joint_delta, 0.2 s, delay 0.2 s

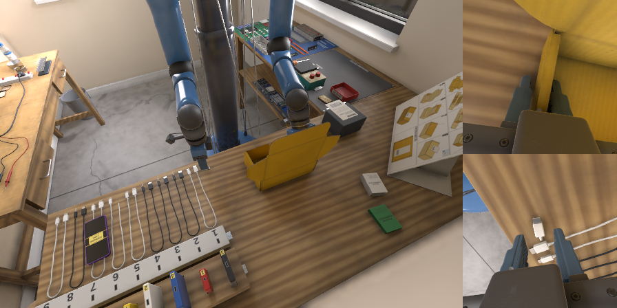R joints 8 -6 108 0 -101 -85, 391 -261 54, 0 0 -100, 97 -23 0, 36. L joints -18 -3 93 -11 -60 21, 517 108 25, 53 0 -85, 0 -100 1, 24. Torso joints 732. Base. Camera 882 -307 688, -59 19 -78, 38 92 -6

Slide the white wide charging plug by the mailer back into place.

R500498431500569500497 L500499498498504502500 B500500500
